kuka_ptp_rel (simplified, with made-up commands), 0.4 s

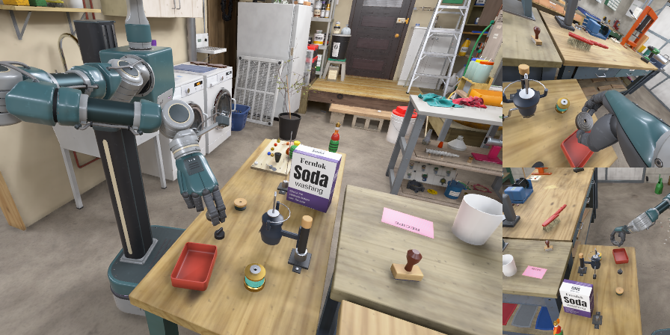R joints 49 103 -60 131 -133 72 -75, 403 -433 160, 19 5 -98, 51 -86 5, 36, tips 15 27 124, 24 77 125, 6 78 125, -10 43 56, -22 42 51. Torso joints 606. Camera 539 -923 558, -10 87 -49, 99 14 5

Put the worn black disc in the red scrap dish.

PTP_REL {A1 -2.86, A2 4.59, A3 -17.66, A4 -0.26, A5 -18.59, A6 -15.61, A7 14.94}
GRIP(21.0)
